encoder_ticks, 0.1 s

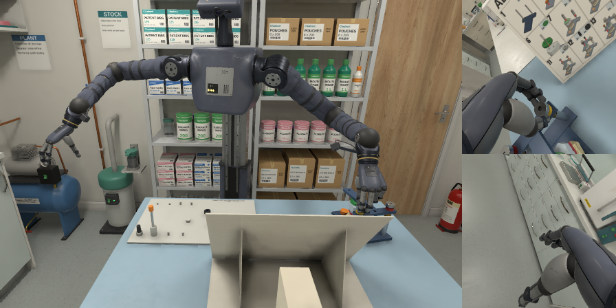R joints -4 86 -18 101 -131 43 -123, 475 -541 185, 0 0 -100, 91 -42 0, 96, tips 15 -12 123, 21 106 124, 4 106 125, -13 107 122, -28 104 102. L joints -33 47 38 101 58 -57 -7, 362 583 141, -2 1 -100, -98 -18 1, 19, tips 16 -30 124, 23 -64 124, 6 -64 125, -10 -41 57, -22 -41 51. Torso joints 921. Base. Camera 1217 436 615, -88 -30 -37, -33 94 1
2000,3028,1848,3193,560,2541,643,96,15,-12,123,21,106,124,4,106,125,-13,107,122,-28,104,102,1675,2582,2480,3193,2711,1397,1970,19,16,-30,124,23,-64,124,6,-64,125,-10,-41,57,-22,-41,51,921,0,0,2048

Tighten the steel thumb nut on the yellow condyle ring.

2001,3027,1849,3193,561,2543,640,96,15,-12,123,21,106,124,4,106,125,-13,107,122,-28,104,102,1678,2653,2469,3076,2990,1370,1577,5,15,-47,119,22,-58,123,6,-55,121,-10,-42,56,-21,-41,51,920,0,0,2048
